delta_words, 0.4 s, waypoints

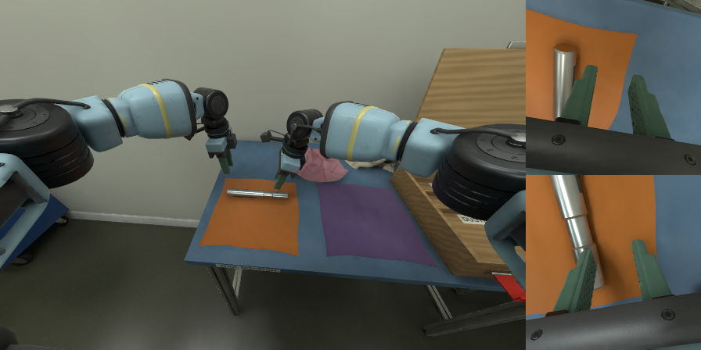R 50 397 414, -27 96 3, 9 0 100, 36. L -117 370 456, 9 100 -2, 10 1 99, 32. Base. Head 5 42. Camera 448, 0 67 74, 100 0 0

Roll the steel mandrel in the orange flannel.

R right 26 down 5 away 22 tipnear 1 tipright 15 close 5 L right 13 down 32 near 1 tipaway 1 tipleft 5 B500500500 E499500
